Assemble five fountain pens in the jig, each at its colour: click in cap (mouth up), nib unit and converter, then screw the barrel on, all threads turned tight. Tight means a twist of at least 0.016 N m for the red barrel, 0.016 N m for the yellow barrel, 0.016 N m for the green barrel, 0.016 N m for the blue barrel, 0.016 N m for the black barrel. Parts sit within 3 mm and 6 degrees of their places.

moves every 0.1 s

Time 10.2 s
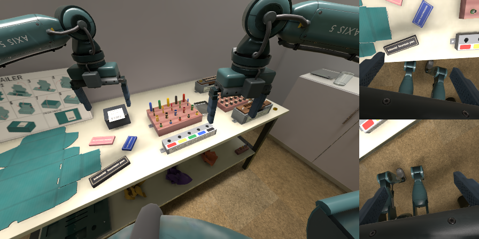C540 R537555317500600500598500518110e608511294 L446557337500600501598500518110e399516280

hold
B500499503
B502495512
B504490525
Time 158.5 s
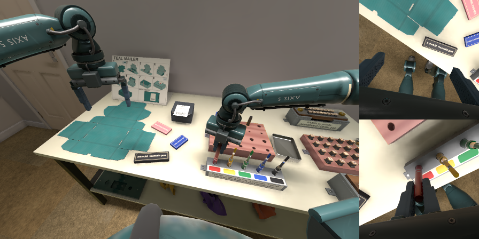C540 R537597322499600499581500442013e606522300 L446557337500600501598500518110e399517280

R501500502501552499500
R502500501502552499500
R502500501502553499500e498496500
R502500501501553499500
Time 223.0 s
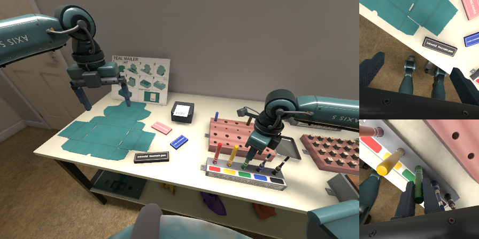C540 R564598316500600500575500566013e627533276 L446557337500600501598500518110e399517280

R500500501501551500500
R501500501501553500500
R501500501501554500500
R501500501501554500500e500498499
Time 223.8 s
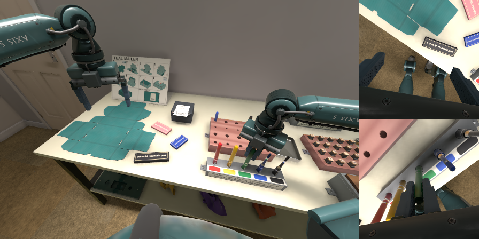C540 R563598316499600500567501426013e627533276 L446557337500600501598500518110e399516280

R501500501501554499500e499497501
R502500501501554499500
R502500501501554500500
R502500501501554500500
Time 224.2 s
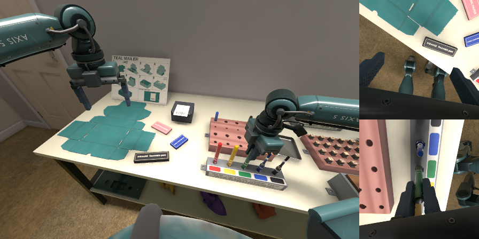C540 R563598316499600501495501400014e627533276 L446557337500600501598500518110e399516280

R501500500501554499500
R500500500501551500500
R500500501501532500500
R500500502501513501500
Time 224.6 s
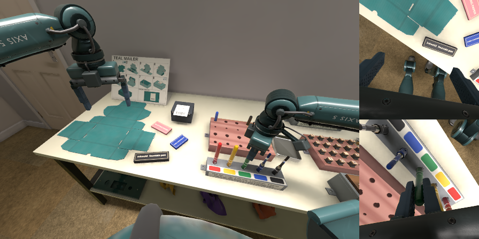C540 R564598316500600501435501424014e627533276 L446557337500600501598500518110e399516280

hold
hold
R500500501501501500514
hold
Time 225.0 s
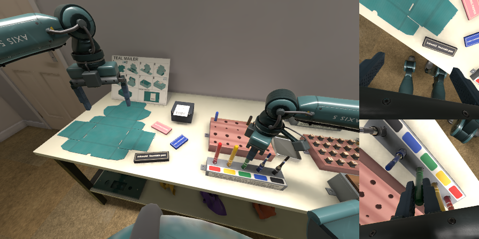C540 R564598316500600501433500425016e627533276 L446557337500600501598500518110e399516280

hold
hold
R500496500500496500500
R499487500500488500500e499493500
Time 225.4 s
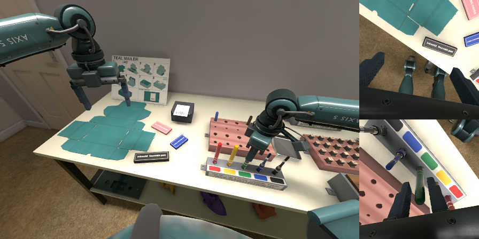C540 R564597316500600501435501424028e627533275 L446557337500600501598500518110e399516280

R499478500500483500500
R499472500500481500500
R499475506500481500500
R497484517500482500500
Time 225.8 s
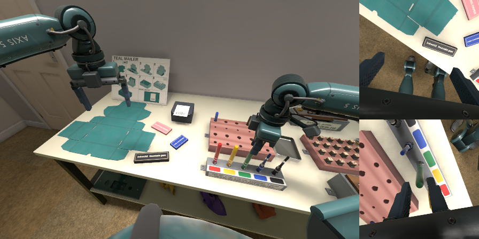C540 R563587317500600502457501410028e627531275 L446557337500600501598500518110e399517280

R495493527499482500500
R493499534499482500500
R493502537500482500500
R493503537500481500500
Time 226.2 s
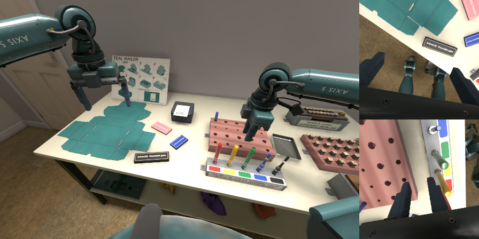C540 R561586331500600500482500402028e621527285 L446557337500600501598500518110e399517280

R493504537501481500500
R492504537501482500500e480494523
R492505537500482500500
R493505538500481500500
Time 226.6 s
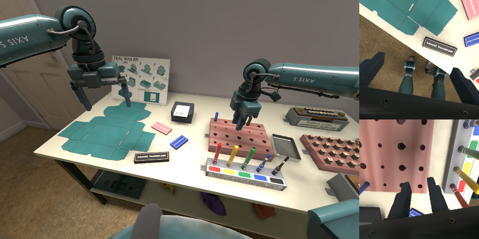C540 R558588347500600500510500400028e612526295 L446557337500600501598500518110e399517280

R493506537501481500500
R493506536501482500500
R493507536500482500500
R493508537500481500500
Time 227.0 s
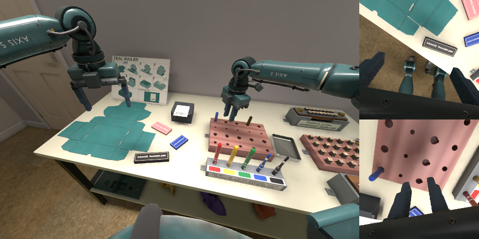C540 R555591363500600500536500407028e602527304 L446557337500600501598500518110e399517280

R493509536501481500500
R493509535501482500500
R494510532501482500500
R495511528500481500500
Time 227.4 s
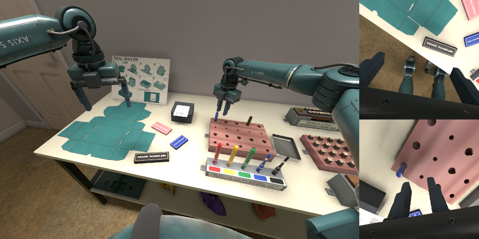C540 R552595378500600500560500420028e588531312 L446557337500600501598500518110e399517280

R496511522500481500500
R497511516501481500500
R499516509501486500500
R500523504501493500500
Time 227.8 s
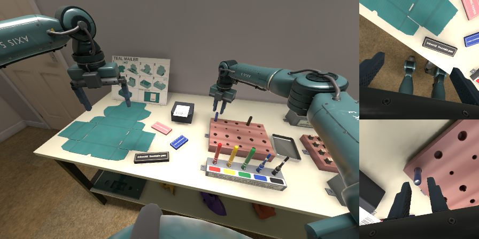C540 R550600385499600500578501438028e579536316 L446557337500600501598500518110e399517280

R500526501
R500523500
R500516500
R500509500
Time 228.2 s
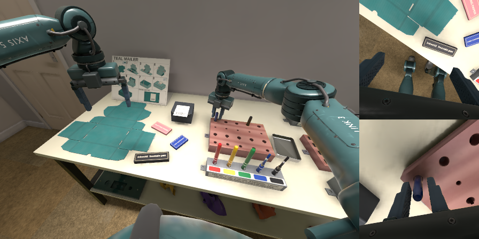C540 R550610385499600501580501439028e578541316 L446557337500600501598500518110e399517280

hold
hold
hold
R500498501
R499497501500500500472
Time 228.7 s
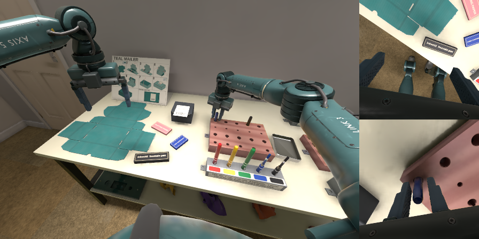C540 R550610385499600501580501439028e578541316 L446557337500600501598500518110e399517280

hold
hold
hold
hold
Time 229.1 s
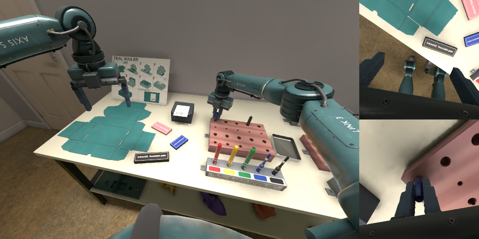C540 R550610386499600501580501439013e578541316 L446557337500600501598500518110e399517280

hold
R500499500
R500493500
R500485500
R500478500
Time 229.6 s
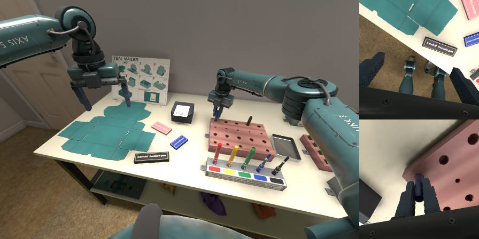C540 R550605386499600501580501439013e578539316 L446557337500600501598500518110e399517280

R501475497
R506477484499497500500e522481492
R512480470499494500500
R516482459500493500500
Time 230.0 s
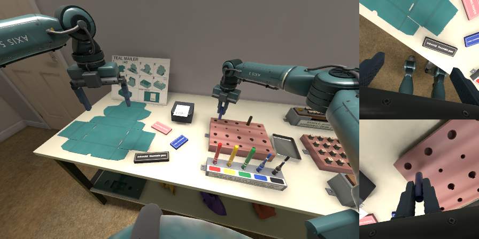C540 R553596377500600501583501444013e588532313 L446557337500600501598500518110e399517280

R518482454500493500500
R518483452499493500500
R518484452499492500500
R518484452499492500500
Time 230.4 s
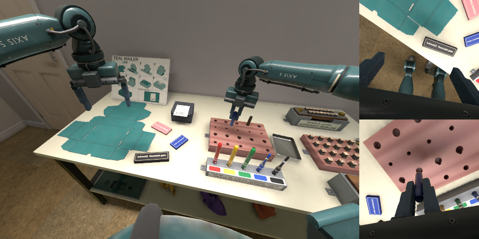C540 R561588356500600501588501453013e607528300 L446557337500600501598500518110e399516280

R519484452499493500500
R518485452499493500500
R518486451499492500500
R519486451499492500500
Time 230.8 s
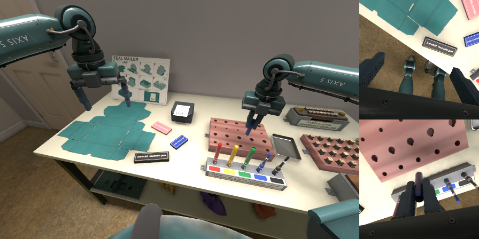C540 R569582336500600501593501463013e621529285 L446557337500600501598500518110e399517280

R519487452499493500500
R517489455499493500500
R515492460500492499500
R512497469500492499500
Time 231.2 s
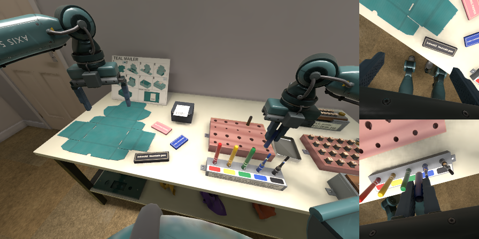C540 R576578318500600502596500474013e630534268 L446557337500600501598500518110e399517280

R508501479499493500500
R504503489
hold
R501501500
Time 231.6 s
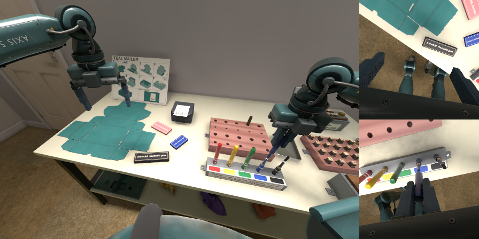C540 R577579314500600500598500478013e632536263 L446557337500600501598500518110e399517280

R500501501
hold
hold
R500502500
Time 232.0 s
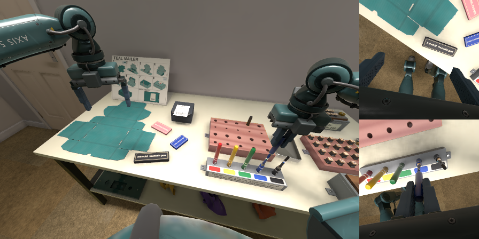C540 R577579314500600500598500478013e632536263 L446557337500600501598500518110e399516280

R500506500
R500512500
R500518500
R500522500
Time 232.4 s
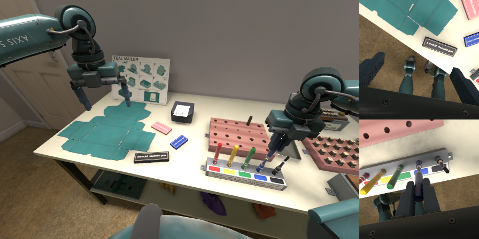C540 R577585314500600500598500478013e632537263 L446557337500600501598500518110e399516280

R500523500
R500519500
R500515500
R500510500
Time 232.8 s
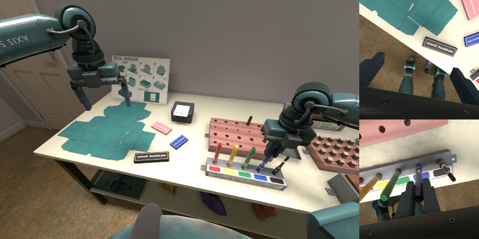C540 R577593314499600500598501478013e632538262 L446557337500600501598500518110e399516280

R500505500
hold
hold
R500500500
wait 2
R500501500
R500502500
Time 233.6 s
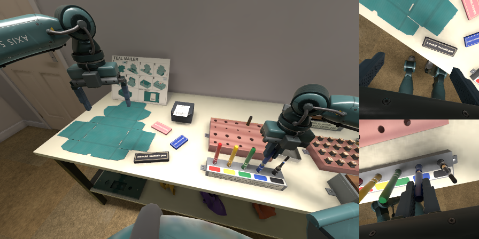C540 R577593314499600500598501478013e632538262 L446557337500600501598500518110e399516280

R500504500
R500506500
R500507500
R500506500
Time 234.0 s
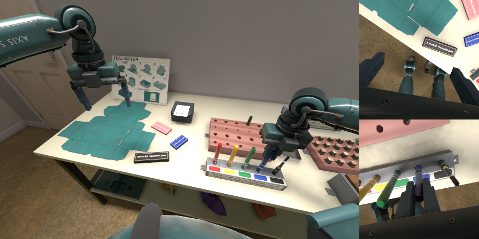C540 R577596314499600500598501478013e632538262 L446557337500600501598500518110e399516280

hold
R500503500500500499500
hold
hold
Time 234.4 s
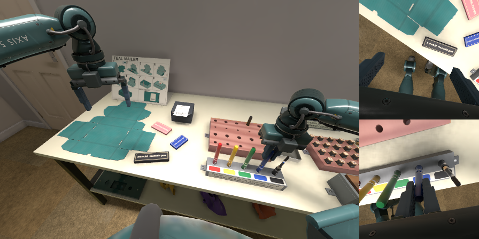C540 R577596314500600500598500478013e632538263 L446557337500600501598500518110e399517280

R501503500500523500500
R501503500501546500500
R501503500501555500500
R501503500501556500500
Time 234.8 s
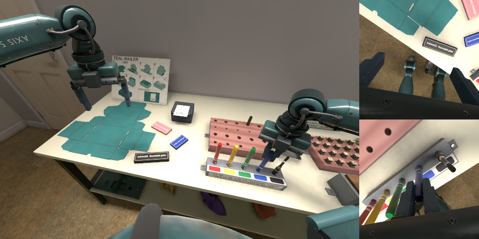C540 R577596314500600501574501433013e632538262 L446557337500600501598500518110e399517280

R501503501500557500500
R501503501501557500500
R501503500501557500500
R501503500501557500500
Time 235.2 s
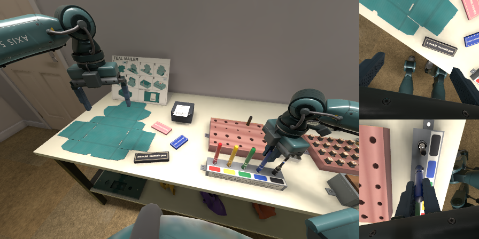C540 R577596314500600501500501400013e632538262 L446557337500600501598500518110e399517280

R501503501501557500500
R501503501500557499500
R501503501500557499500
R501503501501557500500
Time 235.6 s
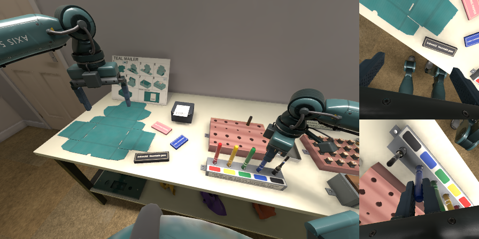C540 R577596314500600500427500432013e632538263 L446557337500600501598500518110e399517280

R501503500501557500500
R501503500501557499500
R501503501501557499500
R501503501501556499500
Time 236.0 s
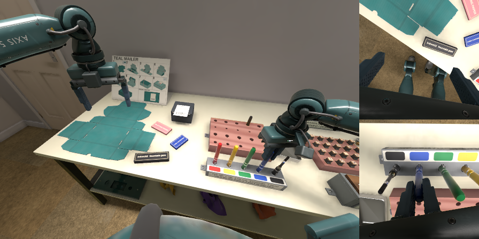C540 R577596314500600501400500508013e632538262 L446557337500600501598500518110e399517280

R501503501500557500500
R501503501500557500500
R501503500501557499500
R501503500501557499500
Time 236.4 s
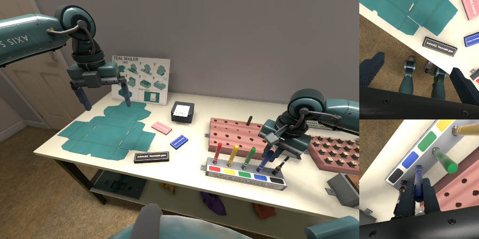C540 R577596314500600500438500579013e632538263 L446557337500600501598500518110e399517280

R501503500500557500500
R501503501500557500500
R501503500500556499500
R501503500500553499500
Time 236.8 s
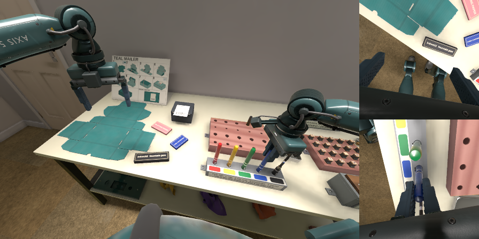C540 R577596314500600500516500599013e632538263 L446557337500600501598500518110e399517280

R501503500500534500500
R501503500500513500500
hold
hold
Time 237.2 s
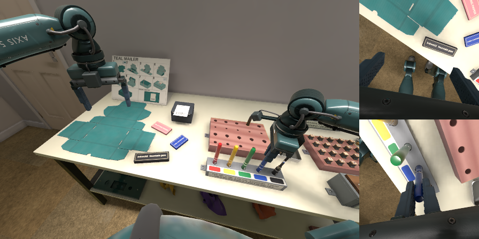C540 R577596314500600500544500590013e632538263 L446557337500600501598500518110e399517280

R501503500500500499510
R501503500500500499507
hold
hold
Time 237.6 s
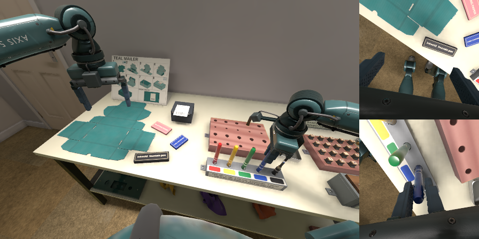C540 R577597314500600500544500590020e632538263 L446557337500600501598500518110e399516280

R500499500500497500500
R500500500500477500500
R500500500500456500500
R500500500500445500500
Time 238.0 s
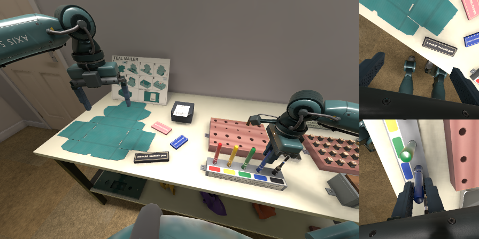C540 R577597314500600500513499599020e632538263 L446557337500600501598500518110e399516280

R500500500499444500500
R500500500499444500500
R500500500500443500500
R500500500500443500500
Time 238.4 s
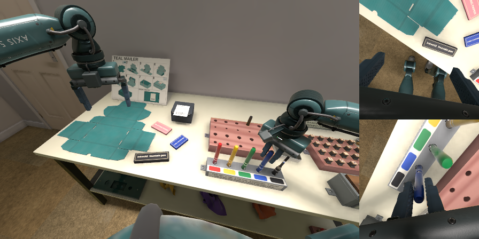C540 R577597314500600500436500577020e632538262 L446557337500600501598500518110e399516280

R500500500500443499500
R500500501499443499500
R500500500499443500500
R500500500499444500500
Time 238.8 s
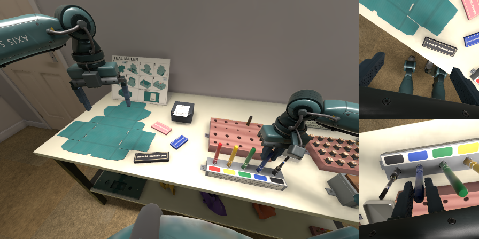C540 R577597314501600501400501503020e632539263 L446557337500600501598500518110e399516280

R500500500500444500500
R500500500500443500500
R500500500500443500500
R500500500499443500500
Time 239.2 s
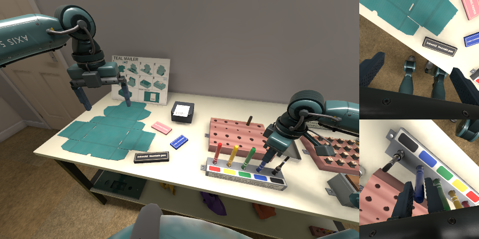C540 R577597314500600501430501428020e632539262 L446557337500600501598500518110e399516280

R500501500499443500500
R500501500499443500500
R501500500500444500500
R500500500500444500500
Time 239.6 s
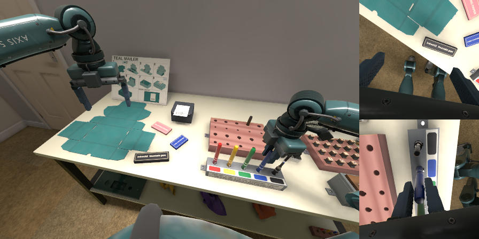C540 R577597314500600501506501400020e632539262 L446557337500600501598500518110e399516280

R500500500500443499500
R500500500500443499500
R500500500499443500500
R500500500499443500500
